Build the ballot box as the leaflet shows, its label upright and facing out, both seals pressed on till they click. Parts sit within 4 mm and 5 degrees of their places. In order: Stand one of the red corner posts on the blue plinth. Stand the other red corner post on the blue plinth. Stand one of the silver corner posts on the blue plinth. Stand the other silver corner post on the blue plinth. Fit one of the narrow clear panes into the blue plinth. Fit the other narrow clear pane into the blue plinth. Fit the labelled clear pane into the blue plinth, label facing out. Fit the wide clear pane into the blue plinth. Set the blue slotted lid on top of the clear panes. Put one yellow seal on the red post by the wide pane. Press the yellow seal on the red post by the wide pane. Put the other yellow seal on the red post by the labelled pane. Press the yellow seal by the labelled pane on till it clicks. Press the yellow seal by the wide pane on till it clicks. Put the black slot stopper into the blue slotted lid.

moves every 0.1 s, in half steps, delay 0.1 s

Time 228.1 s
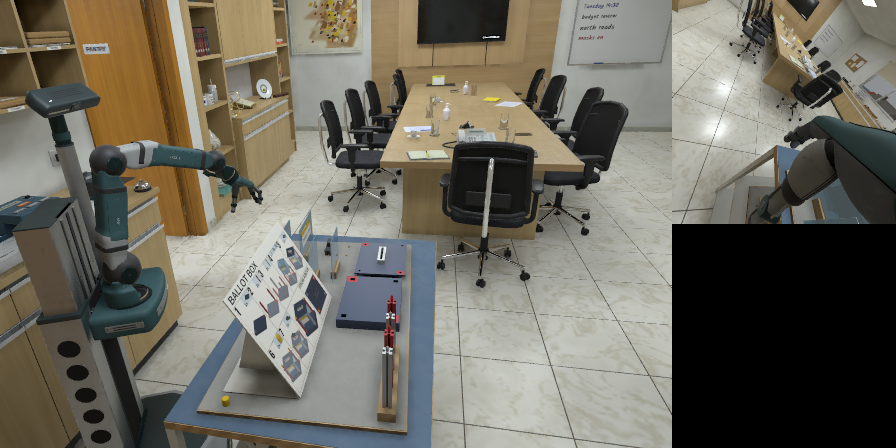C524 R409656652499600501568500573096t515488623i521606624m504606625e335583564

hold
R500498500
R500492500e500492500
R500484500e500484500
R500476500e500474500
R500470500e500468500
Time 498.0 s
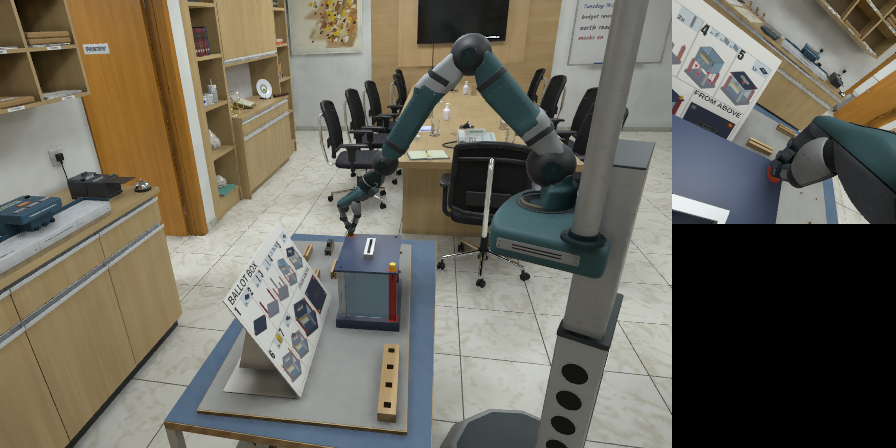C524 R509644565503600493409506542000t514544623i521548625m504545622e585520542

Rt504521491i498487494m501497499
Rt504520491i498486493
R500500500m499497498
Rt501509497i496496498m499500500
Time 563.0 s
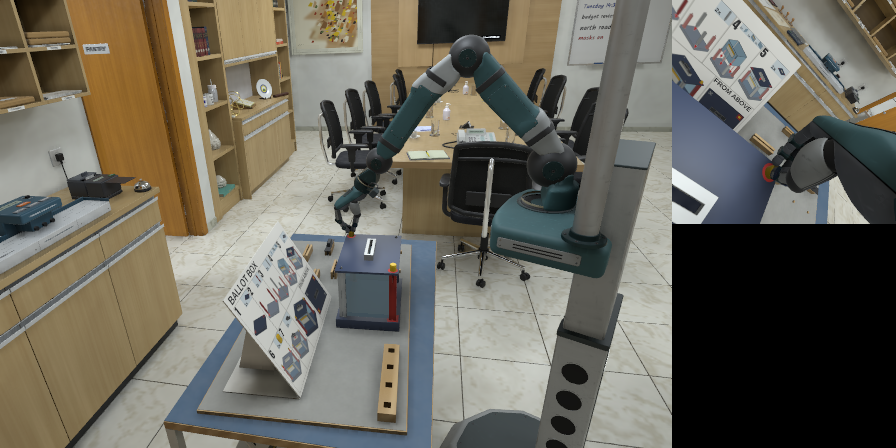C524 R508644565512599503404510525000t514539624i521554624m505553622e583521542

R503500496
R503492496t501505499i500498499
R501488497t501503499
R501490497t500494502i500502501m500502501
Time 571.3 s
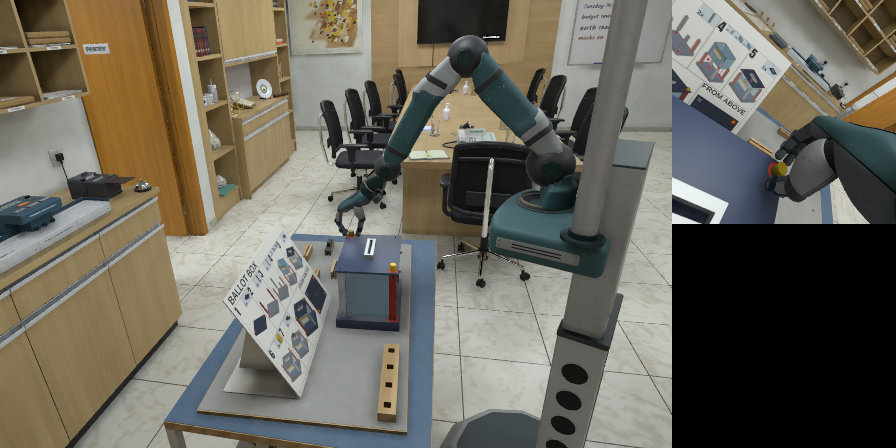C524 R509647565500600500406500534030t515524625i521569625m504569625e583521542

hold
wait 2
R500496500
R500478500
R499458503
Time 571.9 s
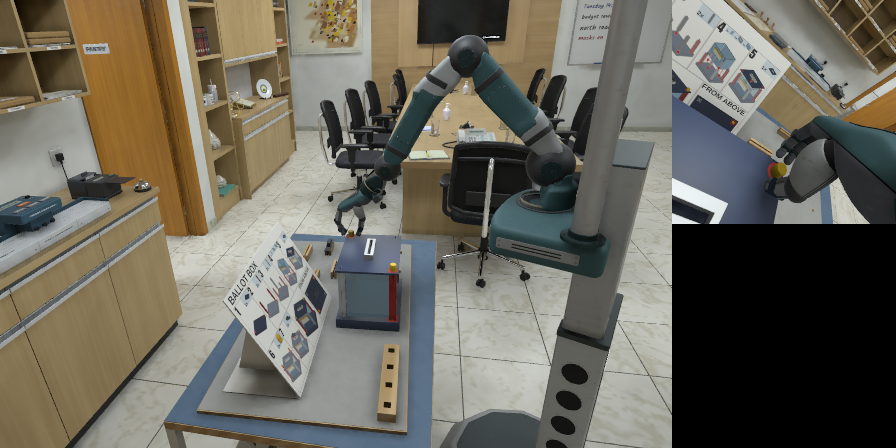C524 R509646565501600500406501534032t515523625i521570626m504570625e584521542

R495446522504498500500
R485448547509496500500
R475470569513494498500
R470494587514494496500
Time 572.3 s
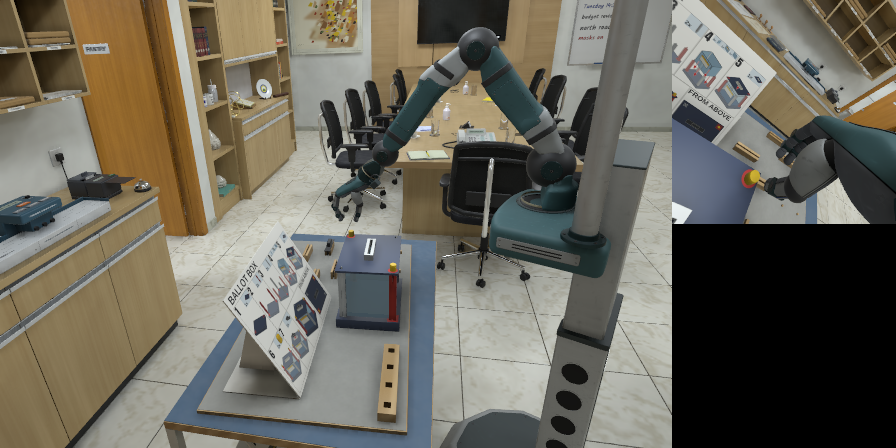C524 R507636571500600504405499532032t515523625i521570626m504570625e589517541

R468506595516492497500
R467508598516492497500
R469506597516492497500
R468506595516492497500
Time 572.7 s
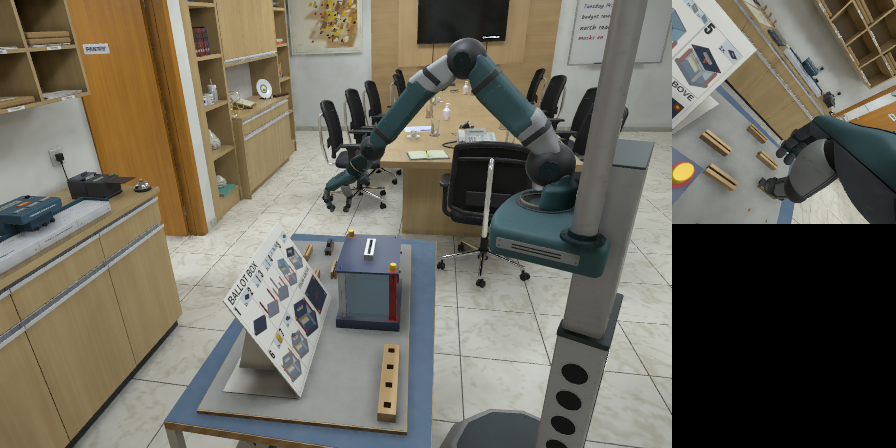C524 R499637591503599516404499527032t515523625i521570626m504570625e584523549

R469506594516492497500
R470510596516492497500
R469520592516492497500
R470536587516492497500
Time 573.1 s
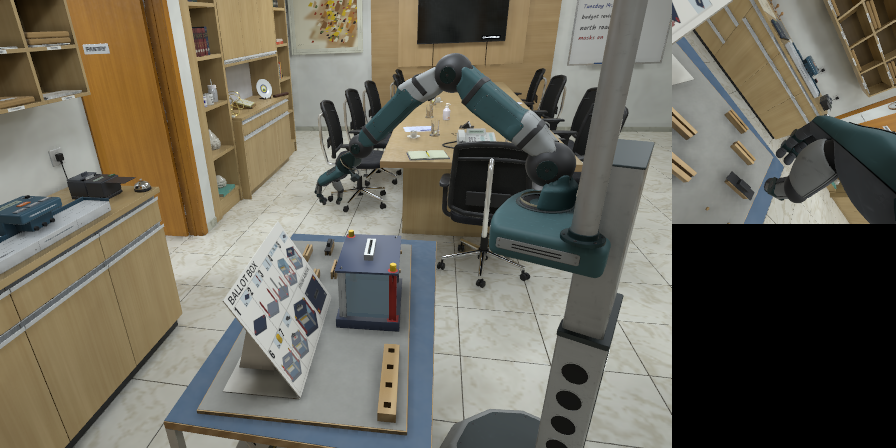C524 R493639612505596527402499521032t515523625i521570626m504570625e579532557

R476560571512494497500
R482580551508494498500
R491592528506496499500
R496598511
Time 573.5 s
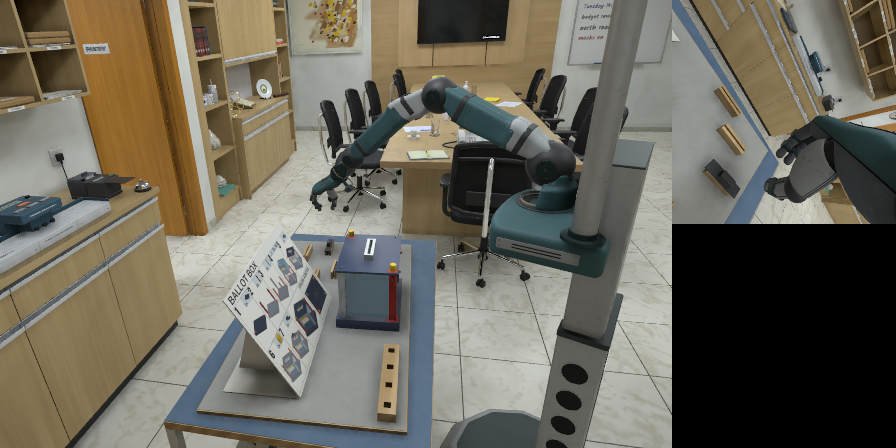C524 R488652626506594534401501516032t515523625i521570626m504570625e573547566

R500594500
R499584498
R500564500501500502500
R502544499
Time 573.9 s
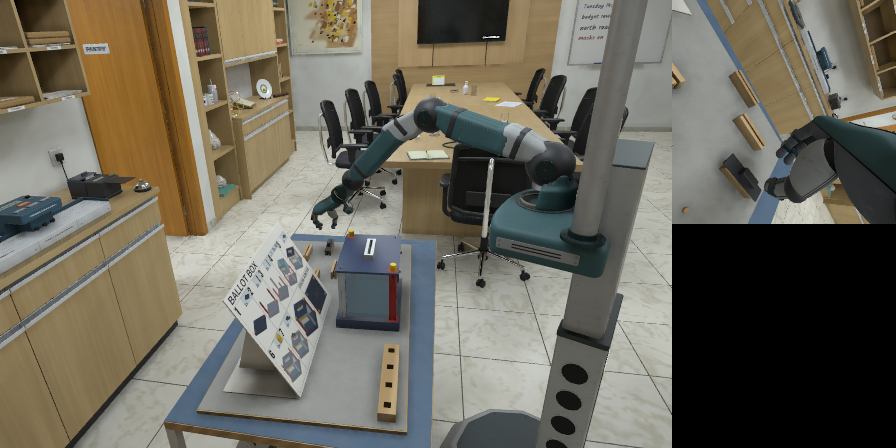C524 R487671626506593535401501516032t515523625i521570626m504570625e568561569

R501522497
R499506498
hold
hold
hold
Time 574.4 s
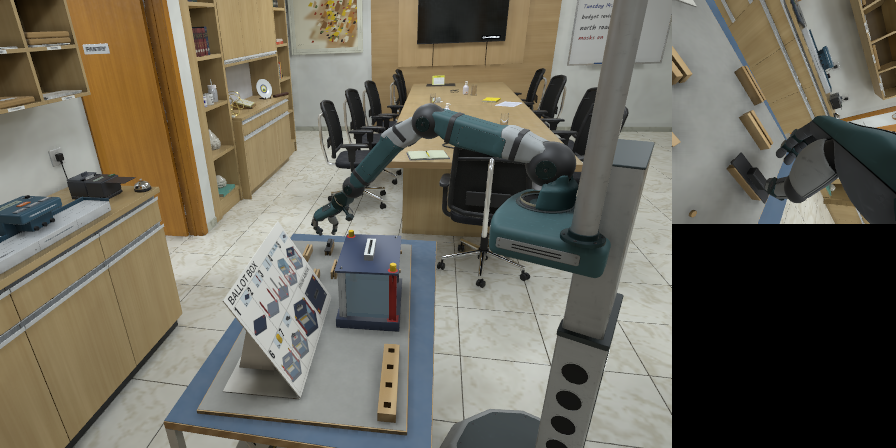C524 R487675626506593535401500516032t515523625i521570626m504570625e567565570

R503516505
R502534510502500499500
R504546514
R504546514503500501500
